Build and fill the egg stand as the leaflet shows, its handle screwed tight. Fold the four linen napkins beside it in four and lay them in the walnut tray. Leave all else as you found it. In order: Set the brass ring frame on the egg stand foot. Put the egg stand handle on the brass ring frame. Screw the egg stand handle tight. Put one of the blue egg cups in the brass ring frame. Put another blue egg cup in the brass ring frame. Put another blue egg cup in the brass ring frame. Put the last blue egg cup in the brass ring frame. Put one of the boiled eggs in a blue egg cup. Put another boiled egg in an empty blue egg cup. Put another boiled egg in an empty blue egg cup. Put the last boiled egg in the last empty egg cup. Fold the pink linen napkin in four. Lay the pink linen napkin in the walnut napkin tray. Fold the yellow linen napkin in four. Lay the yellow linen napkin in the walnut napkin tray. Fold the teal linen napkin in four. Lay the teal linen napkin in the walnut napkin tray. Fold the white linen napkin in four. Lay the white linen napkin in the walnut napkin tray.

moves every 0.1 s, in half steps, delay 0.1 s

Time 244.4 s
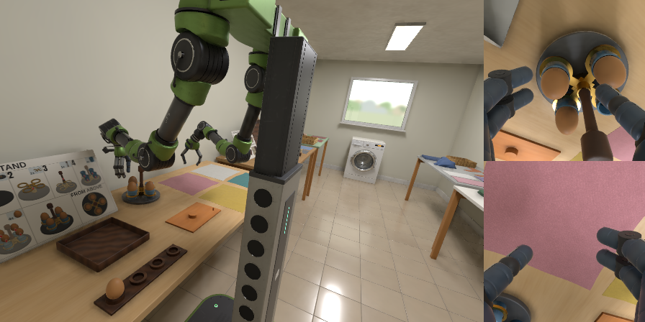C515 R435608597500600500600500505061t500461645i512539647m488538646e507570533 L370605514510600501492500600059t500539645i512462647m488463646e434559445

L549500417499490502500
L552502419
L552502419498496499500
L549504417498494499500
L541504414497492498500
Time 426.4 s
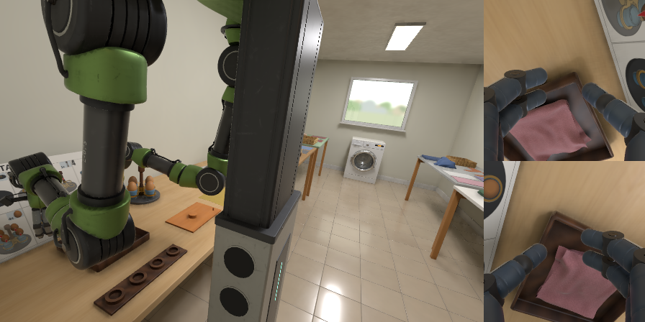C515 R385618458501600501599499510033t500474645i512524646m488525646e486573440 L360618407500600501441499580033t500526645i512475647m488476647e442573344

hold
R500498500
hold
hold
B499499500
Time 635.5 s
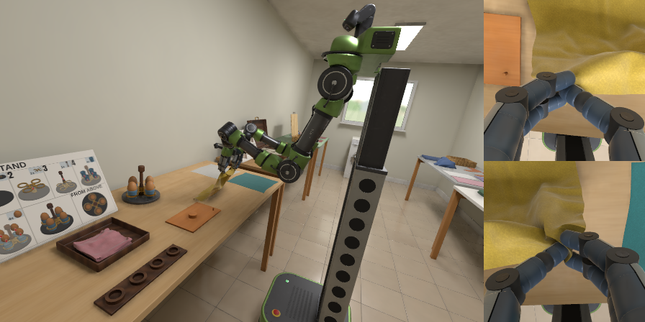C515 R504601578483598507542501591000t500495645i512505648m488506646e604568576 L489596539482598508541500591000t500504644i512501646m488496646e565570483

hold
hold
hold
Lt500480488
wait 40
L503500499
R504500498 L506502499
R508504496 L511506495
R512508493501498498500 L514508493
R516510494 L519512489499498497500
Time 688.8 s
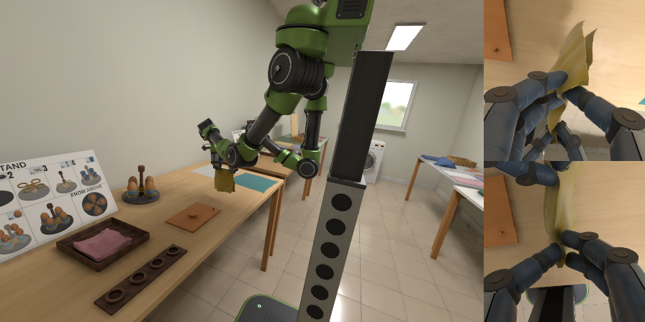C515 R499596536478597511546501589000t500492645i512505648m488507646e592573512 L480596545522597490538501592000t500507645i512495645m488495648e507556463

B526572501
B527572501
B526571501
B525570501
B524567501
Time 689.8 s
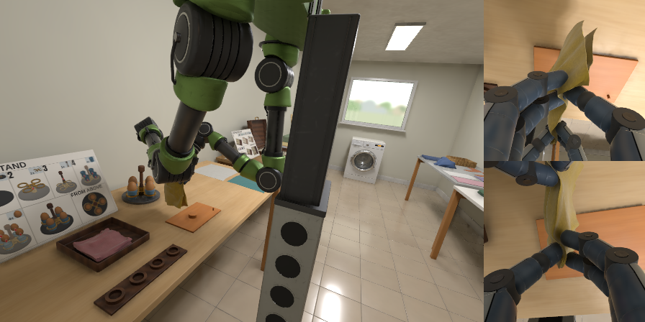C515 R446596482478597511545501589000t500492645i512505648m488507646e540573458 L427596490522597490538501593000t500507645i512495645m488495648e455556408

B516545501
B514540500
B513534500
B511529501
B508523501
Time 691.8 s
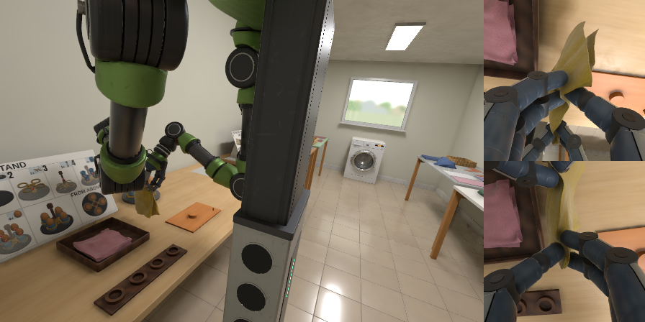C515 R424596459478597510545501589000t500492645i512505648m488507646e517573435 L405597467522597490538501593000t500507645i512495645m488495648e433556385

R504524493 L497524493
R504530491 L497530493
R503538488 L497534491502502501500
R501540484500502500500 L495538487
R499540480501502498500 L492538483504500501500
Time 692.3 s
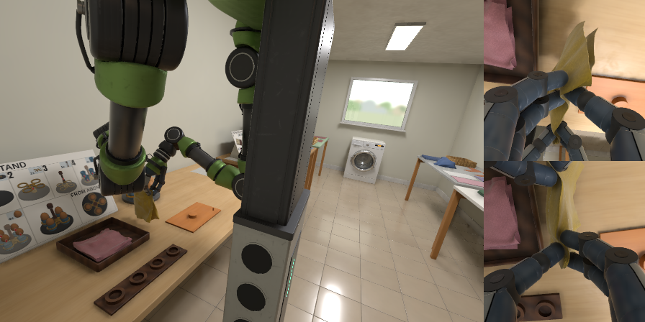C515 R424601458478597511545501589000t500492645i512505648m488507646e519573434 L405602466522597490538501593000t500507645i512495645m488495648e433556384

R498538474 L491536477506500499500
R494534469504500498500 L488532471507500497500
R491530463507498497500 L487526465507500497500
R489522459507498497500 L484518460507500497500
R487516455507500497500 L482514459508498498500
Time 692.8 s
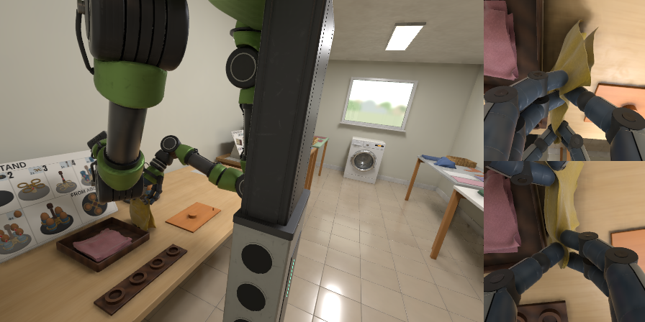C515 R422609453479597513546498589000t500492645i512505648m488507646e522573434 L403609462524597493539498592000t500507645i512495645m488495648e434559379

R485510454507500497500 L480508458508500498500
R485506454507500497500 L481506456508500498500
R485506454507500497500 L480504458507500497500
R485506454507500497500 L481506456507500497500
R485508454507500497500 L480506458507500497500
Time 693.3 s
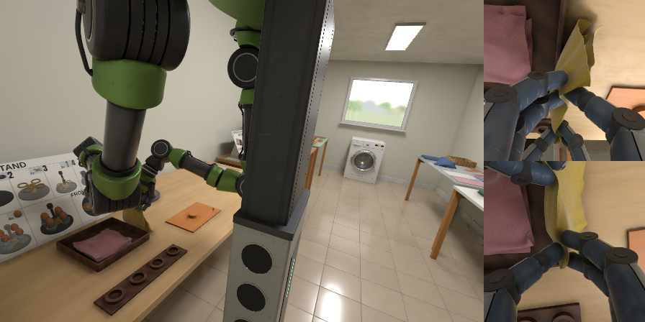C515 R418612445481597518546492588000t500492645i512505648m488507646e521573437 L399612453525597498538492592000t500507645i512495645m488495648e434563372

R485508454507498497500 L480508458507500497500
R485510454507498497500 L480510458508500498500
R485514454508500496500 L482512459509498497500
R487516455508500496500 L482514459509500497500
R487518455508500496500 L484516460509500497500
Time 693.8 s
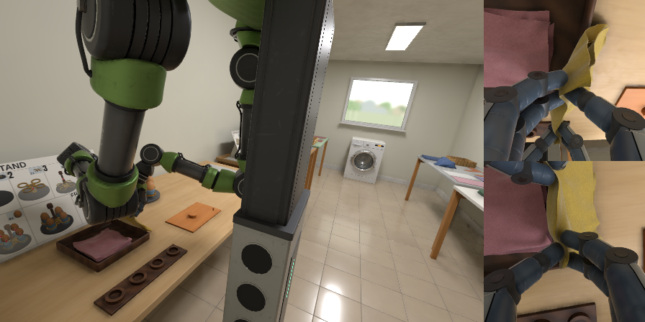C515 R414614436483596523546487588000t500492645i512505648m488507646e517574439 L395614444528596503538486591000t500507645i512495645m488495648e435565366

R486518457507500497500 L481518461509500497500
R486520457508500496500 L482520462509500497500
R487520458508500496500 L482520462509500497500
R487522458508500496500 L484520463509500497500
R487522458508498496500 L482520462509498497500
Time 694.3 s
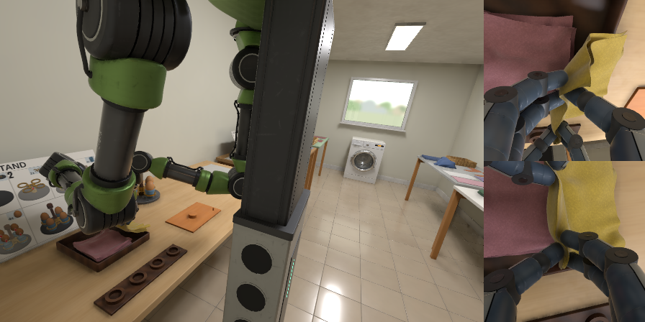C515 R411618428487595529545480587000t500492645i512505648m488507646e511574440 L392619436531595509538479590000t500507645i512495645m488495648e435567361

R488522461509498497500 L482522462509498497500
R488524461511500495500 L484522463511500495500
R488526461511500495500 L485524466511500495500
R488526461511500495500 L485524466512500496500
R490526462511500495500 L485524466512500496500
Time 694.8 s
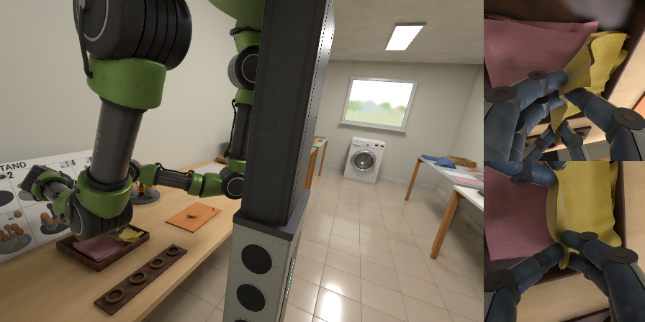C515 R407623421490593536544472585000t500492645i512505648m488507646e504574438 L388623429534593515537472589000t500507645i512495645m488495648e435568357

R490526462511500495500 L483524464512500496500
R490526462511500495500 L485524466511500495500
R489524463508500496500 L485524468509500497500
R491524467508498496500 L486520471509500497500
R493520471507500497500 L487518477508500498500
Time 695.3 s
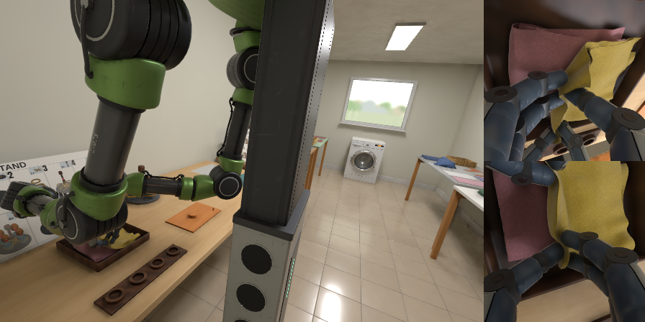C515 R404629413493590543543464582000t500492644i512505648m488507646e496573435 L385629422538590523535463586000t500507645i512495645m488495648e433568354

R496516478507500497500 L491514482
R497510483 L493508488506500499500
R501508488 L496504492
hold
L498500499
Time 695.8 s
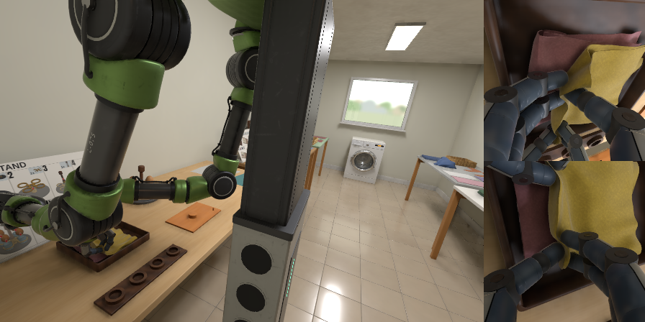C515 R402632409495588547543460581000t500492644i512505648m488507646e492572432 L383632418539588527535459584000t500507645i512495645m488495648e431567353

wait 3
R504498498t500522488m500484492 L499496502t500477487m500523488
R504496498t500515492i500485491m500490495 L499494502t500485491i500509495m500515491
R504494498t500500498i500501496m500502499 L497492501t500500497i500497499m500499496
R505492496t500490501i500512498m500510501 L497490498t500511500i500488501m500488498
R505490496t500488501i500513499m500512501 L495486497t500513501i500487502m500487499
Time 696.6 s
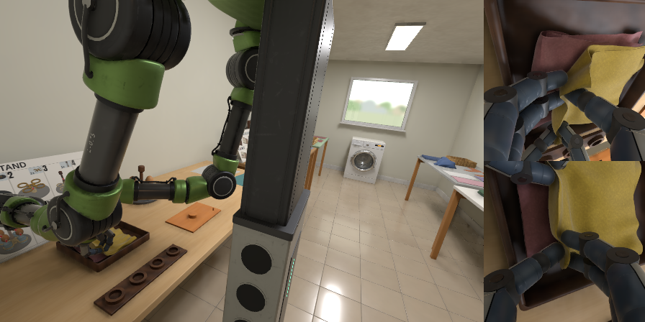C515 R402632409494588547543460581000t500492644i512506647m488507646e492572432 L383632417539588527535459584000t500507644i512494645m488494647e431567353

R503486495t500488502i500513501 L496484492t500513502i500489502m500487501
R503484495t500495501i500506501m500505501 L495484489t500506501i500495501m500494501
R503480495m500501500 L495482487t500501500m500499500
R505480496t500501500i500499500 L493480486t500499500
R505478496i500499500 L493478486
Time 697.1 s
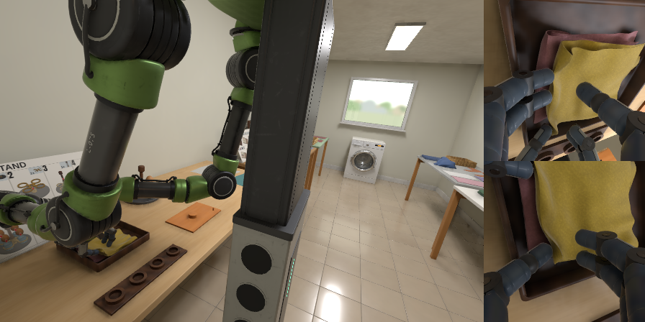C515 R402629408495588547543460581021t500480646i512519647m488519647e492572432 L381630416539588527535459584022t500520645i512482647m488481647e431567352

R507476497 L492476487
R507472497i500501500m500501500 L492474487t500501500m500499500
R510474499498500499500i500501500 L492474490499500502500
R512472501493502500500t500497500i500503500m500503500 L492472494497500505500t500503500i500497500m500497500
R517466507484506502500 L489464498494500513500
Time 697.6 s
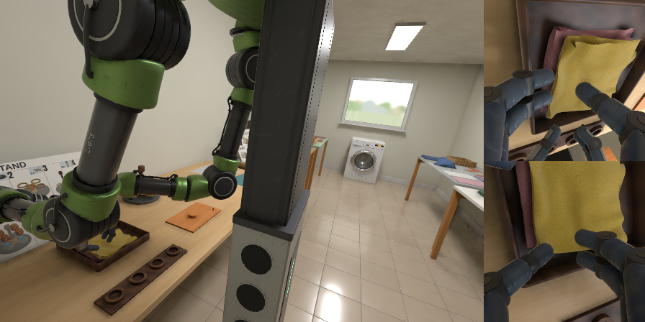C515 R403624407494588546543460581021t500481646i512519647m488519647e492572432 L379625413539588527535459584021t500520645i512482647m488481646e430567351

R520456516475512505500t500497500i500503500m500503500 L486454500490498518500t500502500i500497500
R522454532472518505500t500498500 L487456498486488517500
R518460548476524508500t500498500i500502500m500502500 L489466498484478516500t500502500i500498500m500498500
R514468562480526508500 L492476497484468513500
R509476569483524508500t500498500i500502500m500502500 L492478497484464513500m500498500
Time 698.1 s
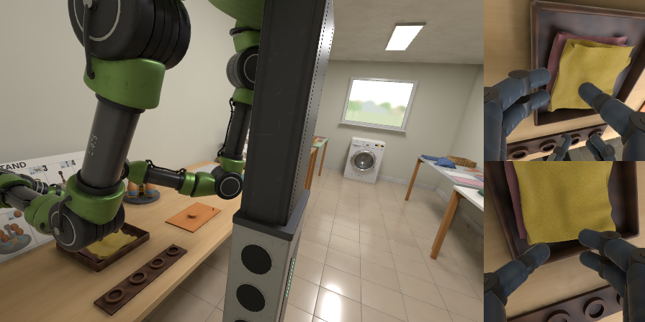C515 R407617411495594533551474582028t500477646i512522647m488522647e499574436 L376617412528593522534469589027t500523645i512478647m488479646e434568350

R504478573484522506500t500499500m500501500 L493478496484464513500t500501500i500499500
R501482573487520505500t500499500m500502500 L493480496484464513500t500501500i500499500m500499500
R500486575487522505500t500499500i500501500m500501500 L493482496485464512500i500499500
R499490574486522507500t500498500i500502500m500502500 L491484496485464512500t500502500i500498500m500498500
R494494570487528505500 L491488496485464512500
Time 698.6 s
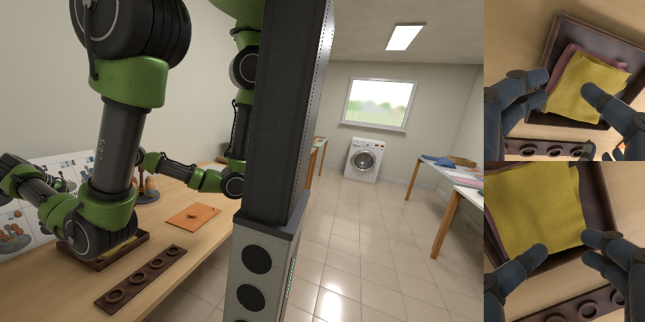C515 R408612426495597522565487575031t500475646i512524647m488524647e506574439 L374613411514598516512482598031t500524645i512477647m488477646e442571348

R488498564488534504500t500497500i500503500m500503500 L492492497485462512500t500503500i500497500m500497500
R484502559489540502500 L492496497487462508500t500502500m500498500
R479504556490540501500t500497500i500503500m500503500 L492500497491460506500t500503500i500497500m500497500
R474506557490542501500 L491502499492460504500
R469508556490542501500t500497500i500503500m500503500 L493506500493458503500t500503500i500497500m500497500
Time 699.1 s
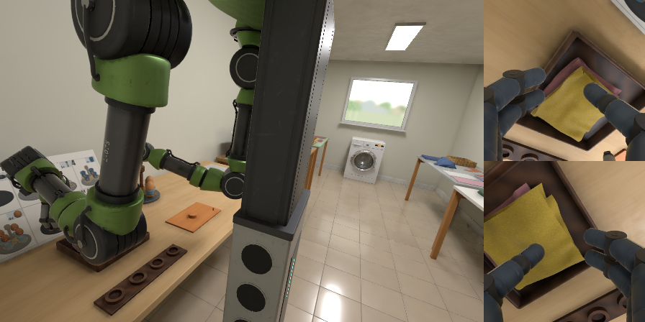C515 R405612439497599513582495557038t500472646i512527647m488527647e506574439 L371612410504600509485492599037t500528645i512474647m488474647e446572347

R465510559490542501500 L493510500493458500500
R463512559490540501500t500497500i500503500m500503500 L491512499494458501500t500503500i500497500m500497500
R459514557492540502500 L490516501494460501500
R458516556492538502500t500497500i500503500m500503500 L490518501493460503500t500503500i500497500m500497500
R457518553492538502500t500498500m500502500 L492520502492462502500
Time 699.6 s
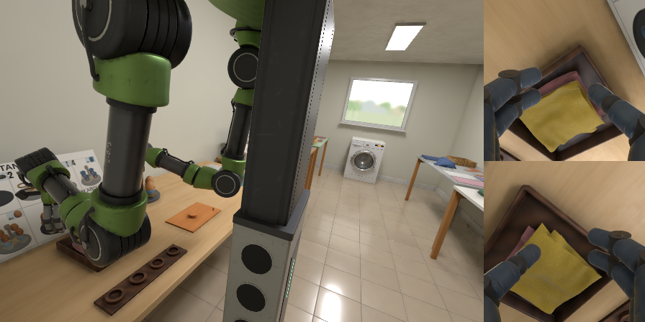C515 R398615452500600505595499530045t500468646i512531647m488531647e499574440 L369614410501600505456496590044t500531646i512470647m488470647e449572347

R459518547492534502500 L492520502493464503500t500502500i500498500m500498500
R468514536494526501500 L494516501494470501500
R478510526497518501500 L497512501497478501500m500499500
R488506514
L501502498
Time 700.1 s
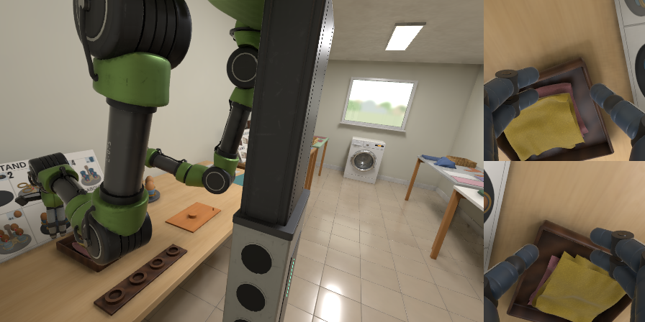C515 R390618461500600500600500508049t500466646i512533647m488532647e491573443 L367618411500600500435500576049t500534645i512468647m488468647e449572348

R500498500500502500500
hold
hold
hold
hold
B499496500
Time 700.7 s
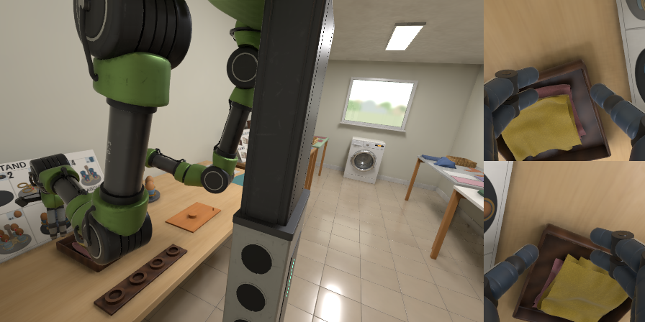C515 R389619462500600500600500506049t500466646i512533647m488532647e490572443 L367619411500600500434500575049t500534645i512468647m488467647e449572348

B498491500
B496485500
B495481499
B494475499
B493470499
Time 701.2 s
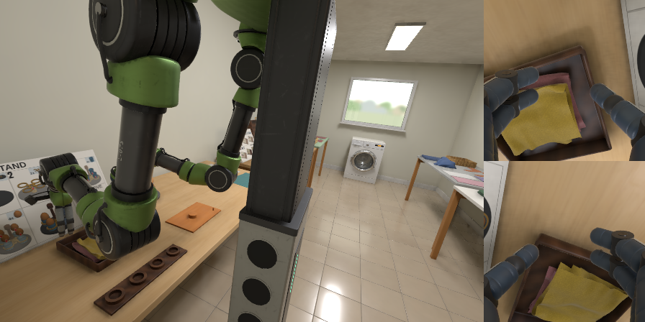C515 R393619467500600500600500506049t500466646i512533647m488532647e494572447 L371619416500600500434500575049t500534645i512468647m488467647e452572352

B492466499
B490462498
B489457498
B488453499
B488449499
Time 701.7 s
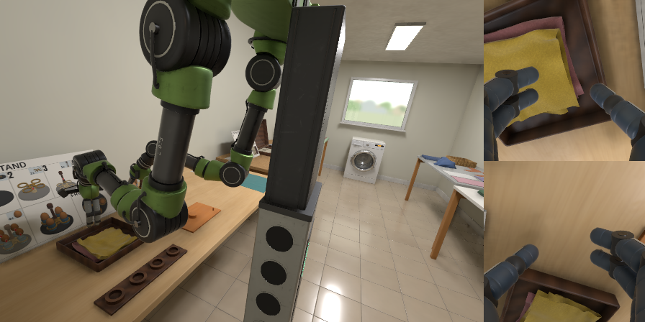C515 R406619484500600500600500505049t500466646i512533647m488532647e506572462 L383619432500600500434500576049t500534645i512468647m488467647e464572368

R503500502 B487445498
B486441497
B485439498
B484436498
B483433498
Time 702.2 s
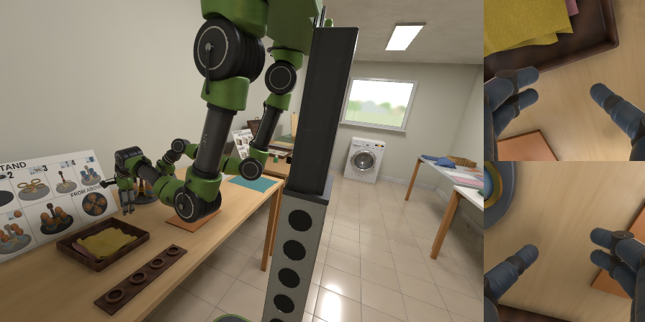C515 R425619509500600500600500505049t500466646i512533647m488532647e524572486 L402619458500600500435500576049t500534645i512468647m488467647e481572391

B482430497
B482429497
B482427497
B482425498
B481424498
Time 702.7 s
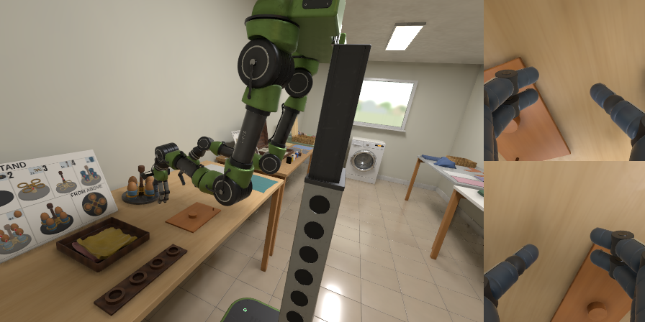C515 R449619539500600500600500504049t500466646i512533647m488532647e548572515 L426619488500600500436500577049t500534645i512468647m488467647e504572421

B481424497
B481424497
B481423497
B481424498
B481424498
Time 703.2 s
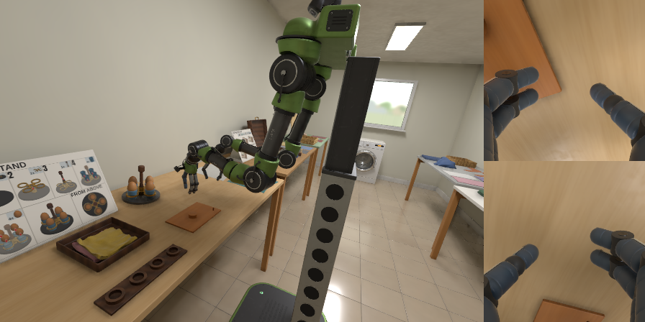C515 R476619572500600500600500503049t500466646i512533647m488532647e574572547 L452619522500600500436500577049t500534645i512468647m488467647e529572453

B482425497
B482426497
B482429497
B483431498
B484433498
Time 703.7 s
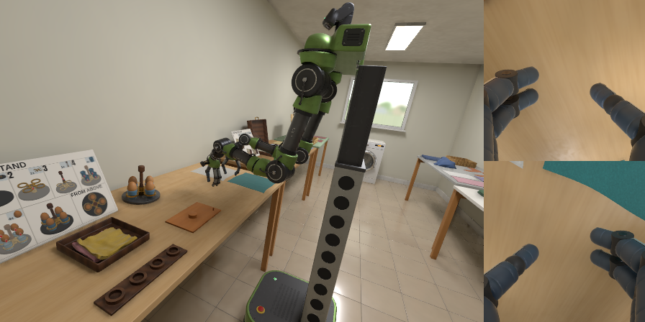C515 R502619604500600500600500502049t500466646i512533647m488532647e599572578 L477619553500600500437500578049t500534645i512468647m488467647e554572484

B484435498
B484438498
B485441498
B486445498
B487448498
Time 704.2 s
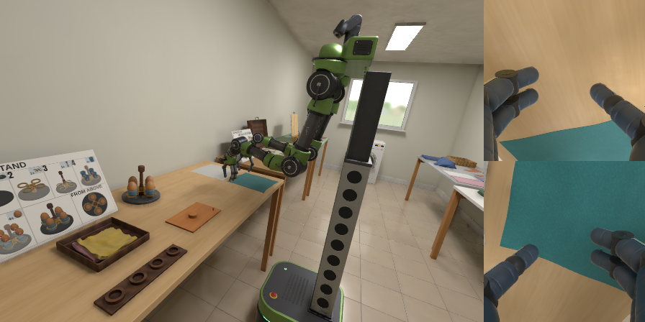C515 R524619630500600500600500501049t500466646i512533647m488532647e622572604 L499619580500600500438500578049t500534645i512468647m488467647e576572511

B489452498
B490457498
B490461499
B491465499
B493470499
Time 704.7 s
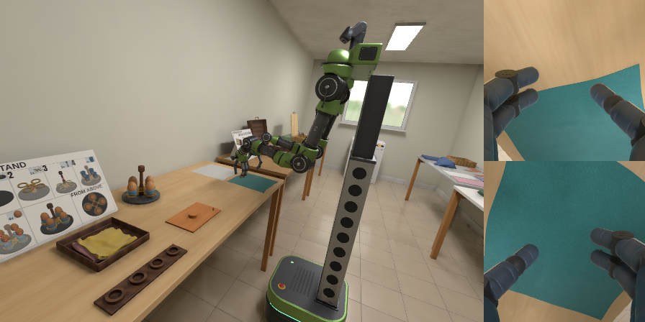C515 R539619649500600500600500501049t500466646i512533647m488532647e638572623 L514619599500600500438500579049t500534645i512468647m488467647e591572530

B494475499
B495480499
B496485500
B498490500
hold
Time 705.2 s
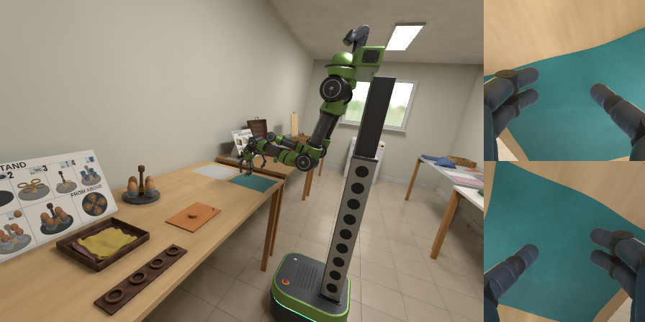C515 R547619658500600500600500500049t500466646i512533647m488532647e646572632 L522619608500600500438500579049t500534645i512468647m488467647e600572540

hold
hold
hold
hold
hold
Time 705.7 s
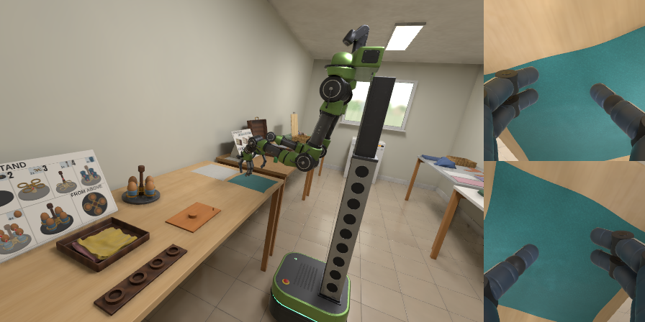C515 R547619658500600500600500500049t500466646i512533647m488532647e647572633 L522619608500600500438500579049t500534645i512468647m488467647e600572541

hold
hold
hold
R504504498 L503504499
R506508499500502500500 L506508499
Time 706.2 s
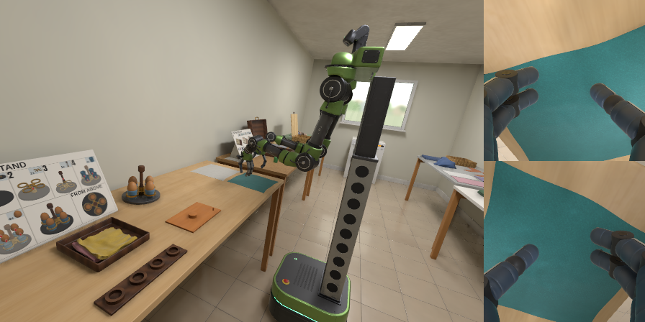C515 R547619658500600500600500500049t500466646i512533647m488532647e647572633 L522619608500600500438500579049t500534645i512468647m488467647e600572541

R511520498500504500500 L509520501
R516528498500508500500 L512530503500498500500
R518538498500510500500 L515538503
R521542497501510503500 L517544504502498501500
R521546497501510503500 L517544504501498503500
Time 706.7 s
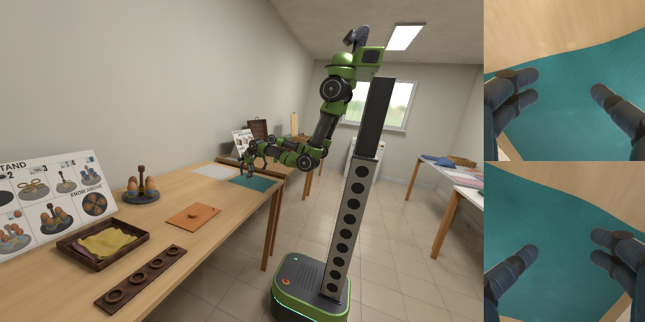C515 R549624658500600500600500496049t500466646i512533647m488532647e649573633 L524624608500600500438500578049t500534645i512468647m488467647e601573540

R524546497502510501500 L518546502
R521544497500510500500 L516544501
R521540497500508500500 L515542503502498501500
R514530497499508502500 L511530502
R510520499 L509522501502498501500
